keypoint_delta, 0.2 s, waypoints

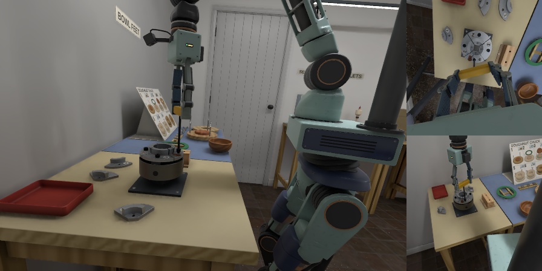R -57 48 499, 1 100 0, -40 0 91, 79. Base. Camera 268, 2 22 97, 100 -8 0

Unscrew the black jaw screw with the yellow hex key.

R500502500493500508507500492 B500500500
